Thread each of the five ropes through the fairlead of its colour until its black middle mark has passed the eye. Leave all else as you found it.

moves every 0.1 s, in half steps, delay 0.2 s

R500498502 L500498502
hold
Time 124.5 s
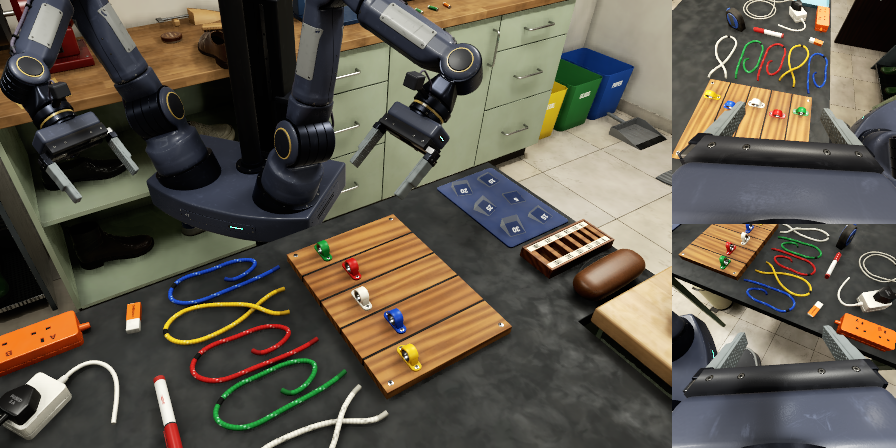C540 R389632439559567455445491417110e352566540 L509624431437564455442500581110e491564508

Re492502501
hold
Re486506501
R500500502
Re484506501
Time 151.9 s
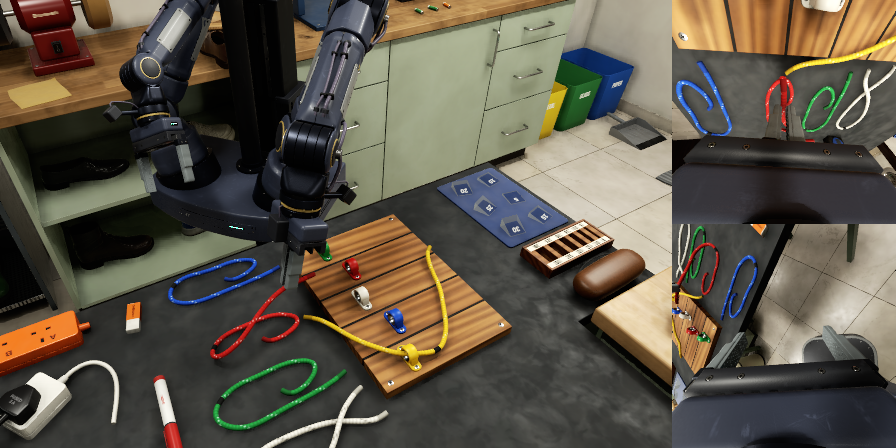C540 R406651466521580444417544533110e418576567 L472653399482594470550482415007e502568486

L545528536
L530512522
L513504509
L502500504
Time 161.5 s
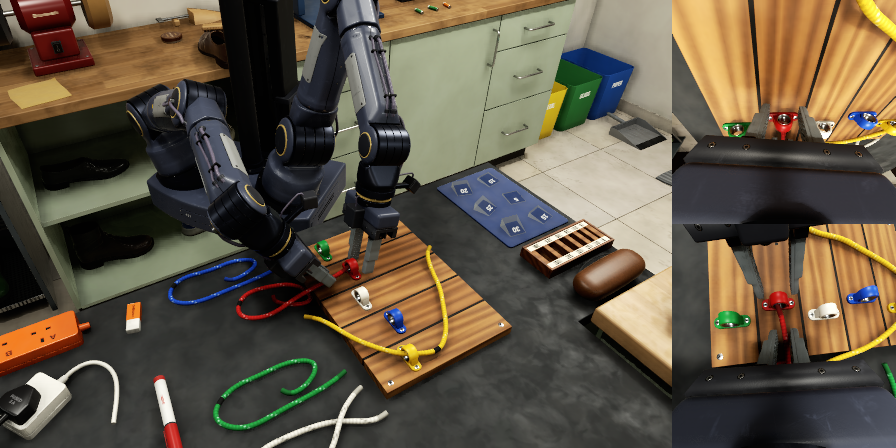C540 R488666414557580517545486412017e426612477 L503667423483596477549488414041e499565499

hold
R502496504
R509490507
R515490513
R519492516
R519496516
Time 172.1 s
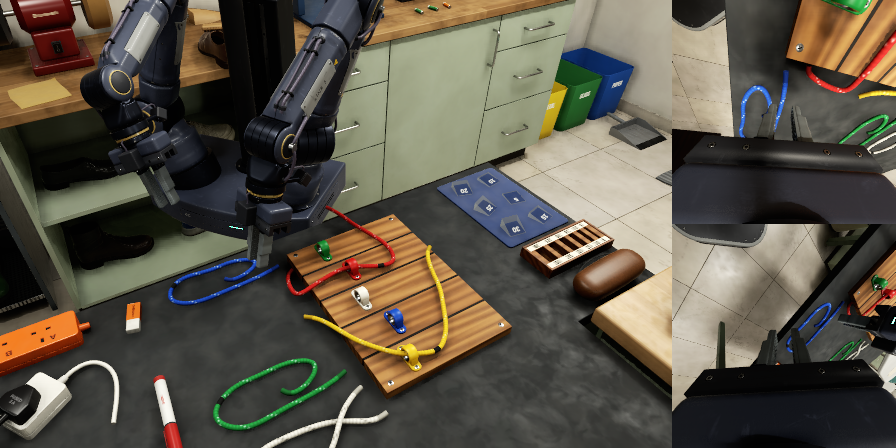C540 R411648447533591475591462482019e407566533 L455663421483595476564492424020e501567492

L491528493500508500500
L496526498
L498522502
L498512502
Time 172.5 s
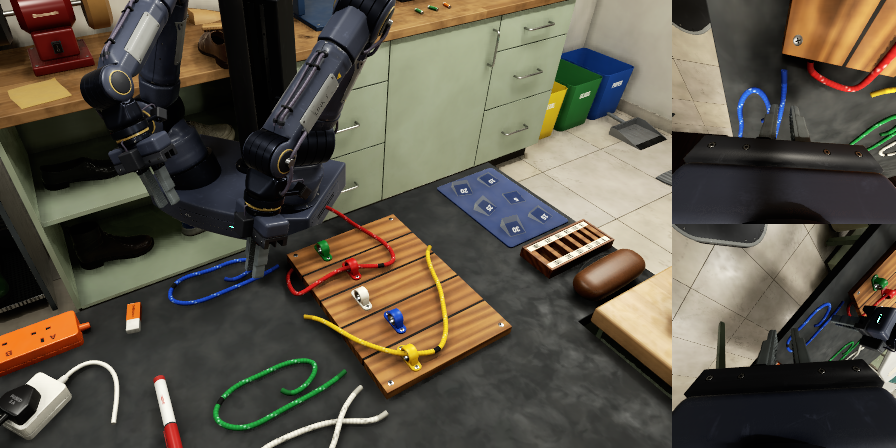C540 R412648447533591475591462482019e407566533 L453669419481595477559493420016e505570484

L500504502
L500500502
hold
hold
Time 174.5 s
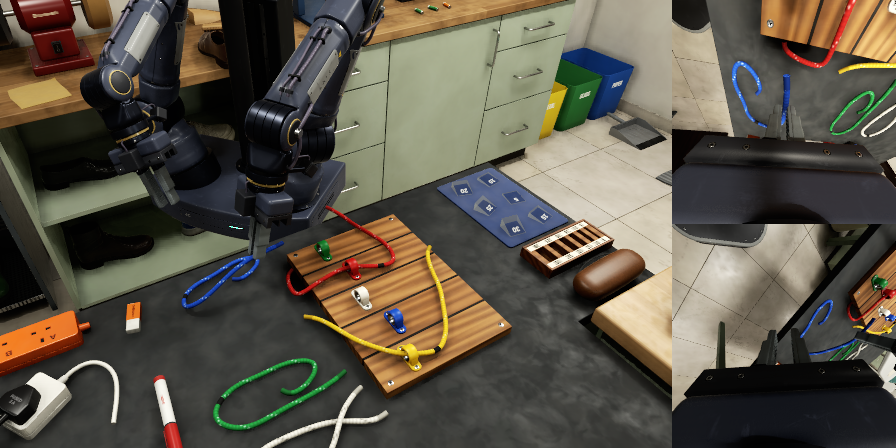C540 R411648447533591475591462482019e407566533 L457652414481595477559493419007e502567492

L561496416492506495500e541532442
L561498416492506495500
L559500421492508495500
L561504418492508495500
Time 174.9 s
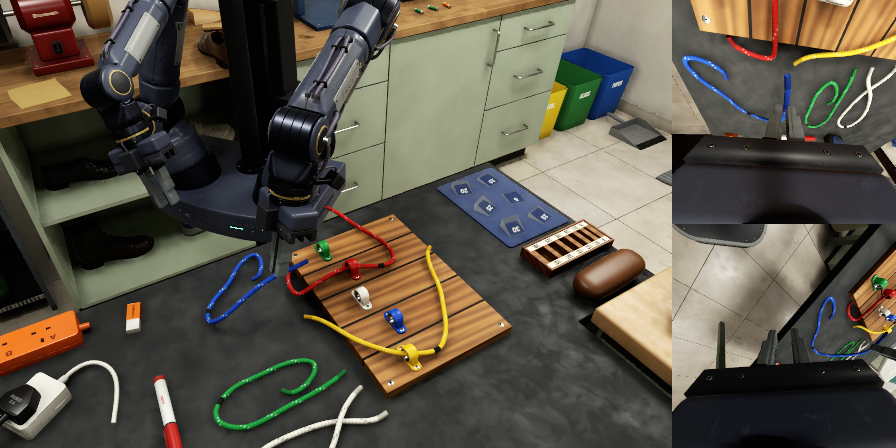C540 R411648447533591475591462482019e407566533 L468647398482595475555488417007e508572482

L562518432494506497500
L559538457
L559554481496500498500
L550562500
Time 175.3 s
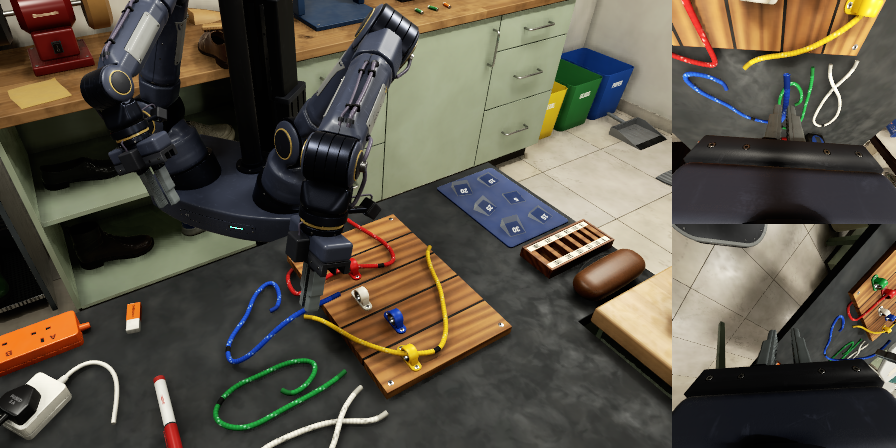C540 R412648447533591475591462482019e407566533 L483649379483594471549482415007e515579470

L547556514
L546538522
L534516521
L517504513
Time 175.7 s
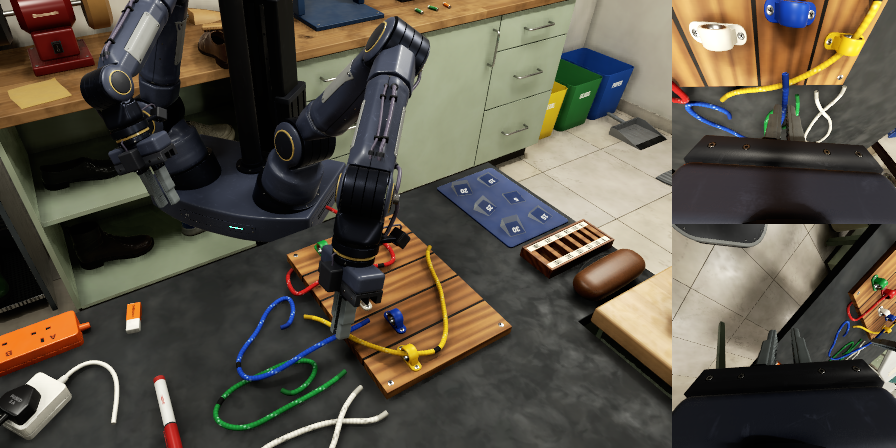C540 R412648447533591475591462482019e407566533 L494661377484594469549481415007e519583469

L504500506
hold
L500498504
hold
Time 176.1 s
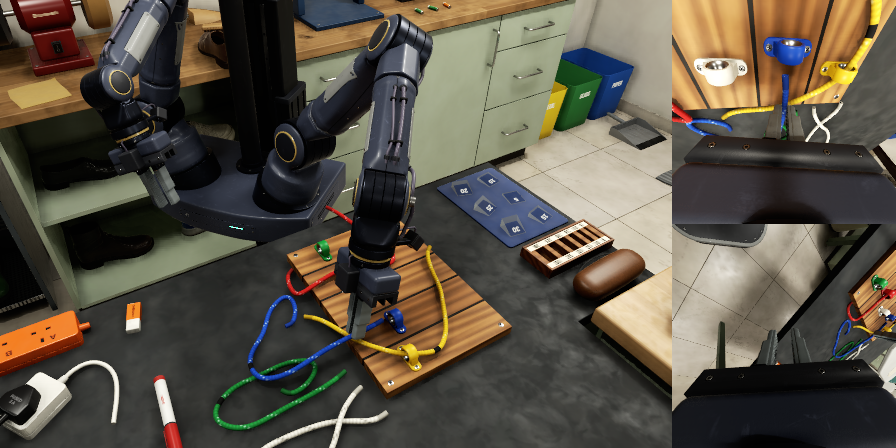C540 R411648447533591475591462482019e407566533 L499664380484594469549480415007e520583471

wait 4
L498496502
hold
hold
hold
L508504501503500494500
L516508503505498490500
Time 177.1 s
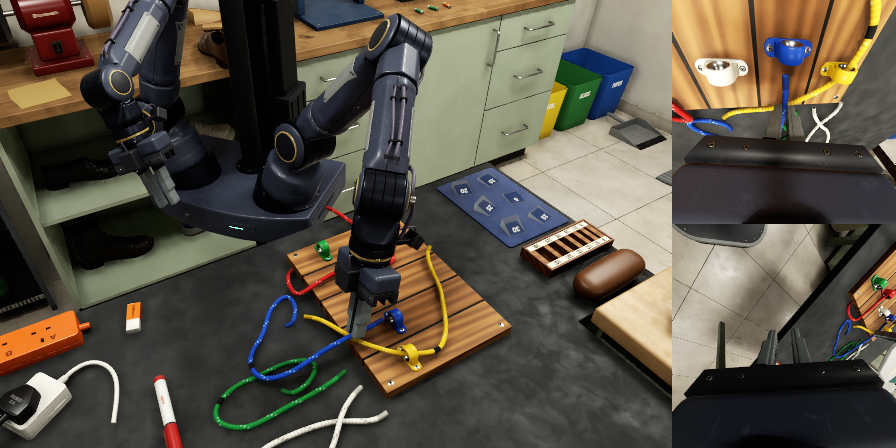C540 R412648447533591475591462482019e407566533 L499664380484594469549481415007e520582471

L521508506505498492500
L521504512503498494500
L523502516502500496500
L521498516
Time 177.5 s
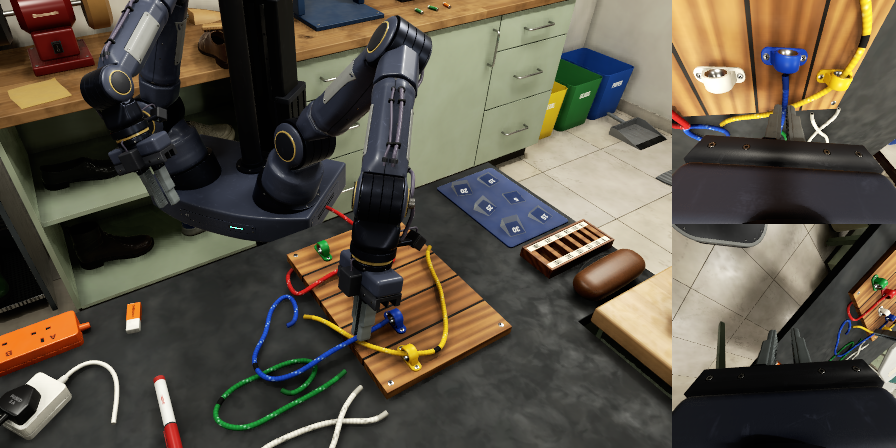C540 R411648447533591475591462482019e407566533 L502665380488595472549481415007e520583470

L519498516500500498500
L519496516
L520496518502500498500
L519496516
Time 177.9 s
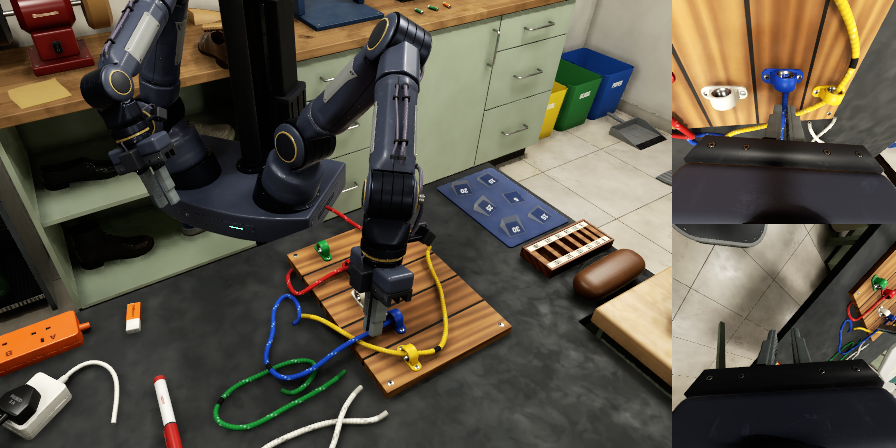C540 R412648447533591475591462482019e407566533 L507666383491596472549480415007e520582472

L513498511
L507498507
hold
L500498504
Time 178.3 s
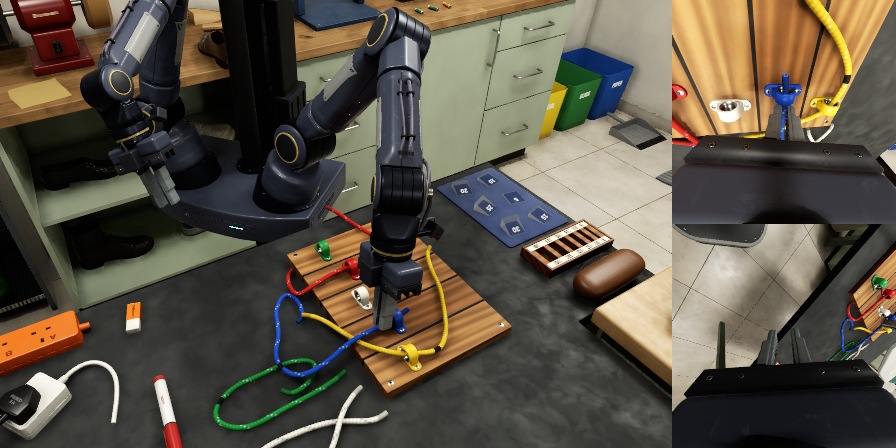C540 R412648447533591475591462482019e407566533 L510666386491596473548481415007e520581475

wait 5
L500498502500500500535
Le506504501
hold
hold
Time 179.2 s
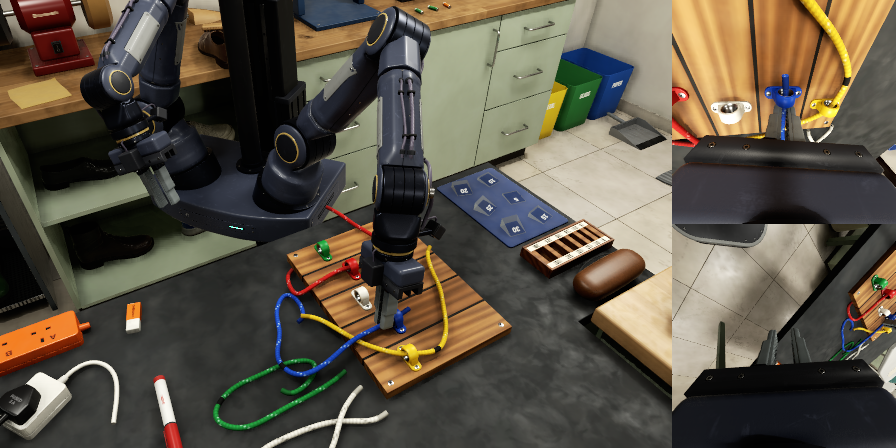C540 R412648447533591475591462482019e407566533 L511666386491596473548481415007e520581475

hold
hold
L504492506502500502500
L517484515504500506500
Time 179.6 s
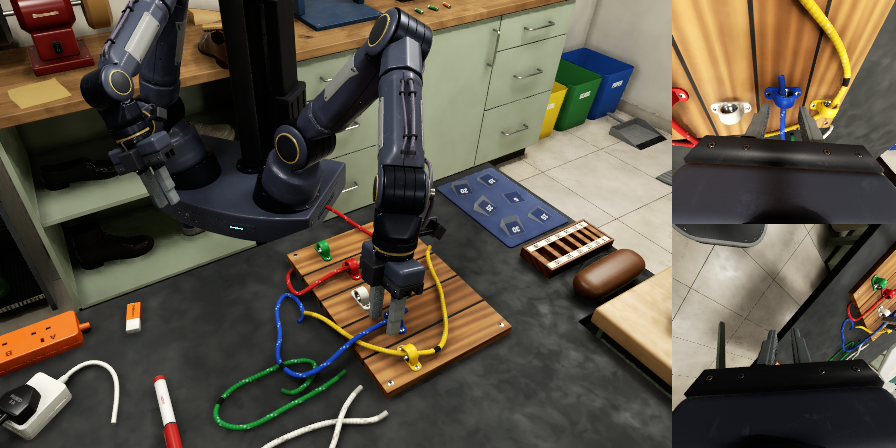C540 R412648447533591475591462482019e407566533 L511666386491596473548481415042e520581475

L530484524507500507500
L541492529507500509500
L536504523507500509500
L523516516
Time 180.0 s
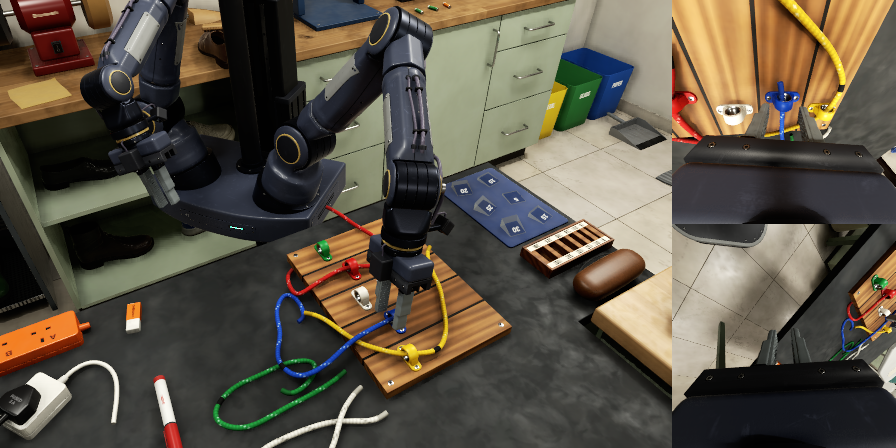C540 R412648447533591475591462482019e407566533 L514664389488596476549485414042e521581477

L509518509504500504500
L503512506
L500504502
L498500502
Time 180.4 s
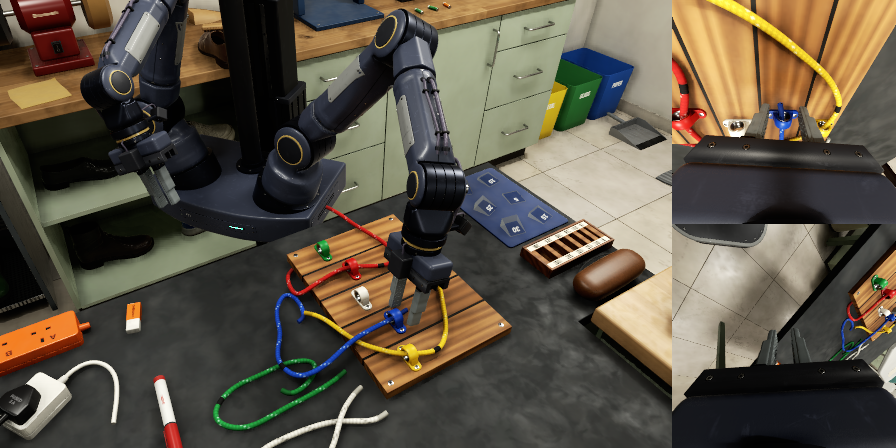C540 R412648447533591475591462482019e407566533 L520666392484597480550490414042e523582477

hold
hold
L500498502
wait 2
L498498502500500500460
L498498502500500500460
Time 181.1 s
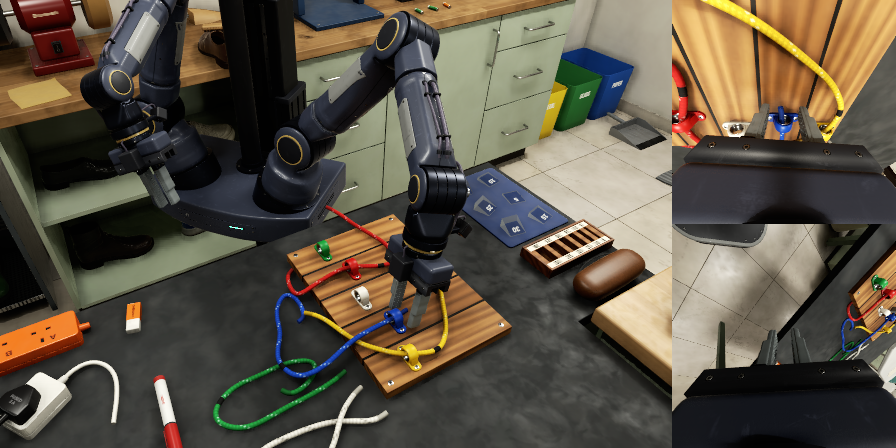C540 R412648447533591475591462482019e407566533 L520667392483597480550491414042e524583477

L498498502500500500460
hold
L500498502498500500464
L498498504
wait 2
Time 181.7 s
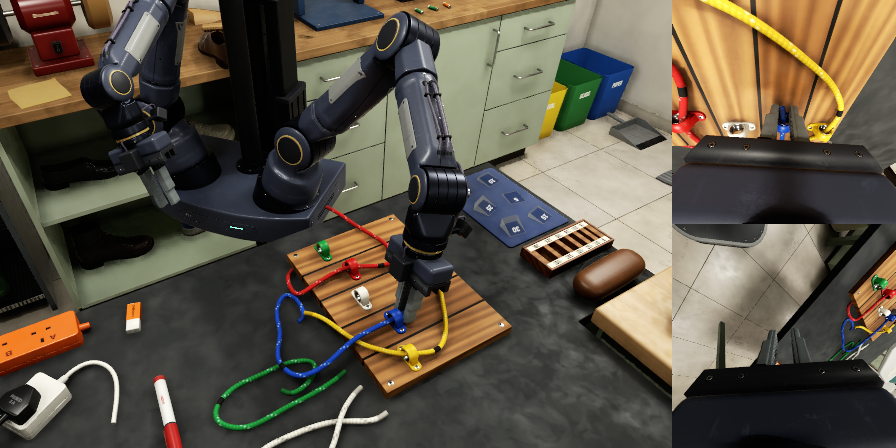C540 R412648447533591475591462482019e407566533 L520667392483597480550491414008e524583477

L507494507500500498500
L523488516500500496500
L542482526501500492500
L561480537501498490500
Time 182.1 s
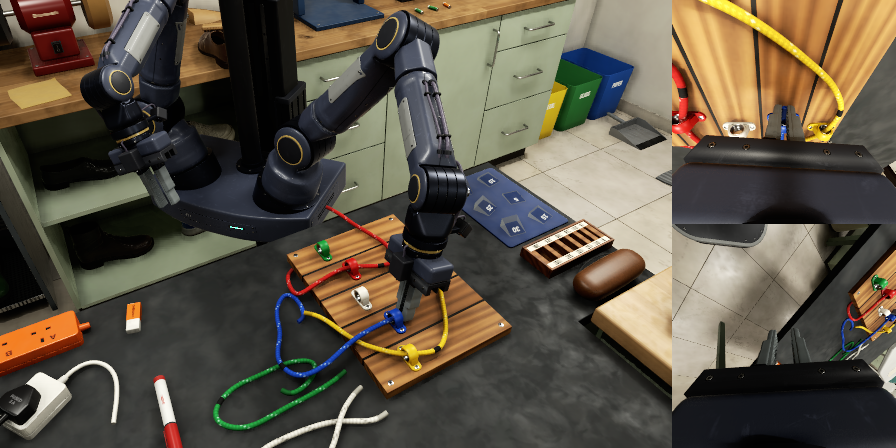C540 R412648447533591475591462482019e407566533 L520667392483597480550490414007e524583477

L572482544499498486500
L581488549498498480500
L585492551500498474500
L585494551500496474500
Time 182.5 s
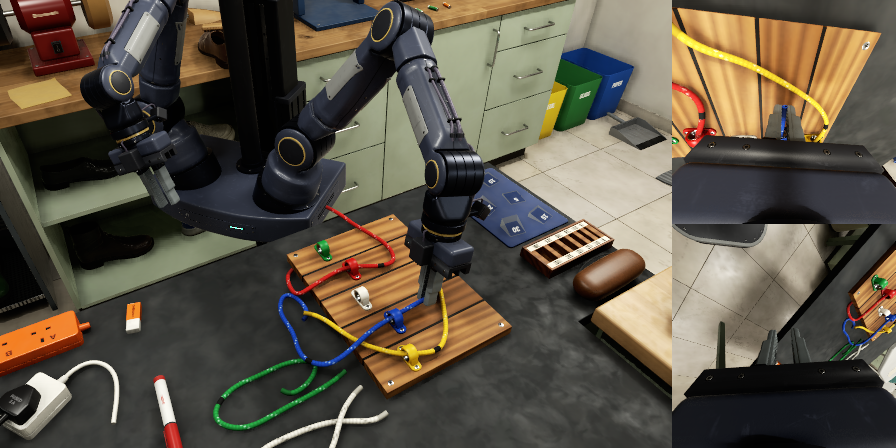C540 R412648447533591475591462482019e407566533 L532664399490597480550487414007e521579482

L585494551500496476500
L583494551500498476500
L583498551498498476500
L578504547498498480500e497496514
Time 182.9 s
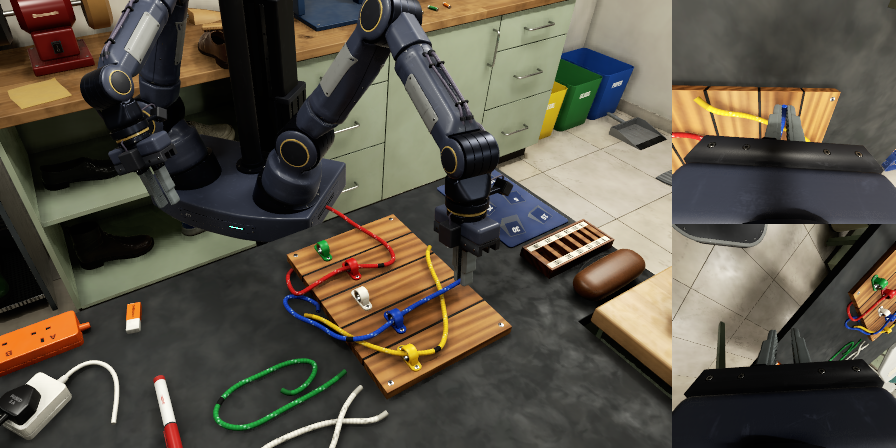C540 R412648447533591475591462482019e407566533 L550663409508598479548478415007e516575487

L574510544499498484500e509504511
L570518542501498488500
L557520535499498490500
L547518528499498492500
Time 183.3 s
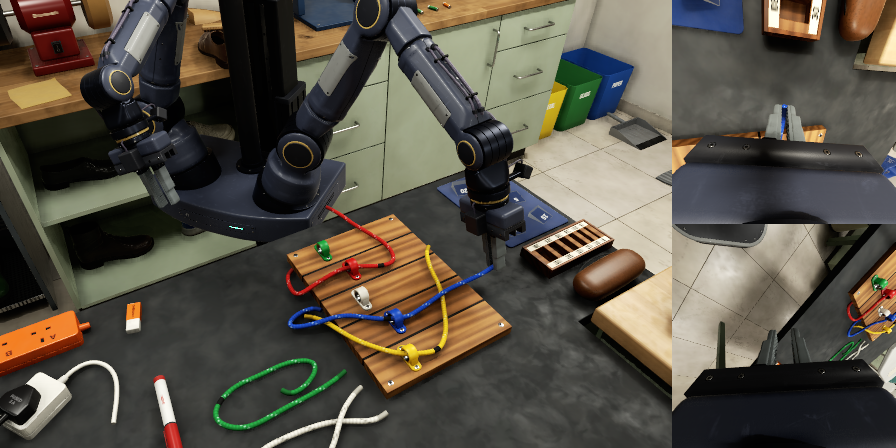C540 R412648447533591475591462482019e407566533 L566664418522595479546471416007e515573490

L532512521
L515504511500500498500
hold
L498498502
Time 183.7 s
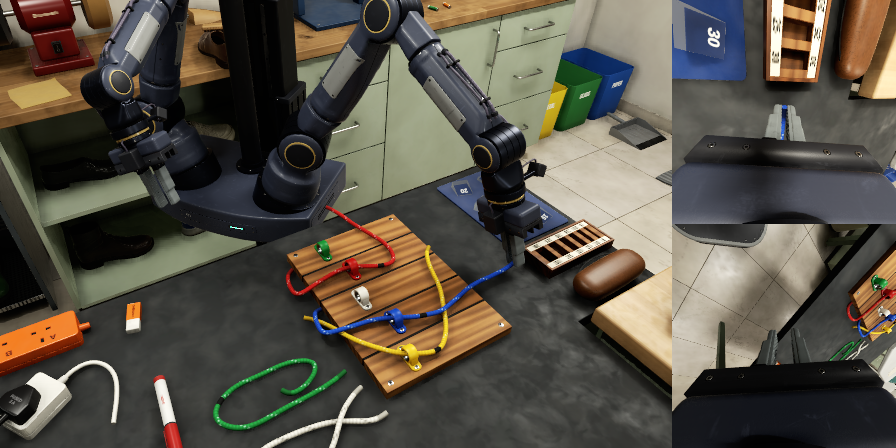C540 R412648447533591475591462482019e407566533 L577668424527594479545469417007e518575491

hold
hold
L500498502500500500513
hold
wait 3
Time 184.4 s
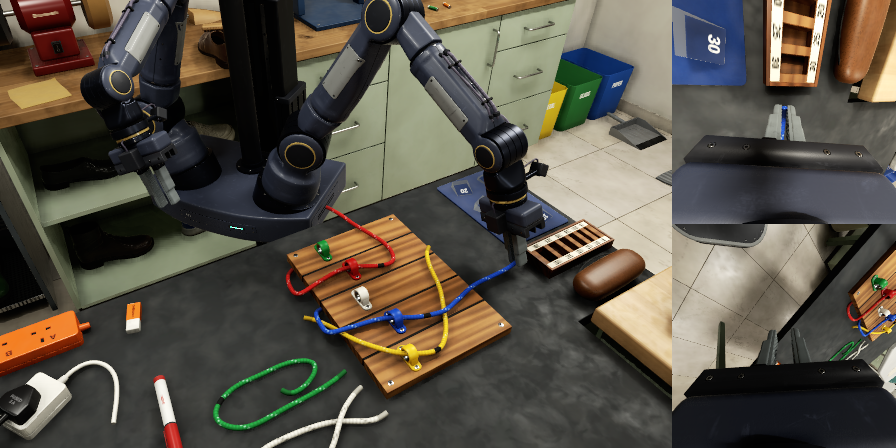C540 R412648447533591475591462482019e407566533 L577668425527594479545468417007e518575491

hold
L496488500
L494468499
L485444493
L477426486
